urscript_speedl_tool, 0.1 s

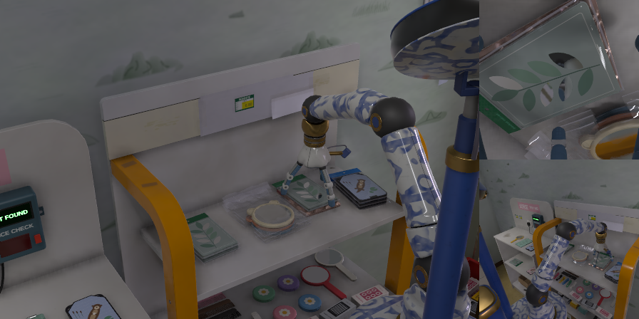R 193 908 1528, 1 100 1, -46 1 -89, 142, tips 0 -82 146, 71 41 146, -72 41 147. Base. Camera 950, -1 47 88, 100 2 0

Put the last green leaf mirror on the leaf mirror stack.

speedl(in_tool([0.000, 0.000, 0.000, 0.00, 0.00, 0.00]), a=5)
rq_move(0)
set_thumb([0.000, 0.000, 0.000])
set_index([0.000, 0.000, 0.000])
set_middle([0.000, 0.000, 0.000])
set_base([0.000, 0.000, 0.00])
